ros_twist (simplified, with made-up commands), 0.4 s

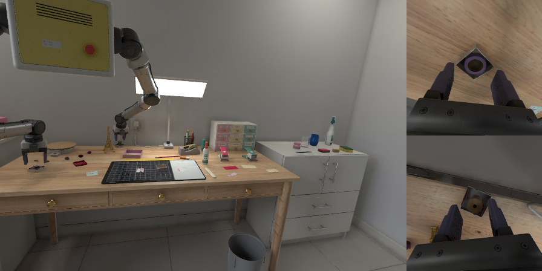R 574 -297 828, 37 2 -93, 5 -100 0, 46. L 281 164 814, 0 3 -100, 1 -100 -3, 64. Base. Camera -983 18 1221, 81 -55 -22, -55 -83 7

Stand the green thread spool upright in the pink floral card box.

right_twist: {linear: {x: -0.156, y: -0.019, z: 0.110}, angular: {x: 0.00, y: 0.00, z: 0.00}}
right_gripper: {position: 0.046}
left_twist: {linear: {x: -0.062, y: -0.009, z: 0.157}, angular: {x: 0.00, y: 0.00, z: 0.00}}
left_gripper: {position: 0.064}
cmd_vel: {linear: {x: 0.000, y: 0.000}, angular: {z: 0.000}}
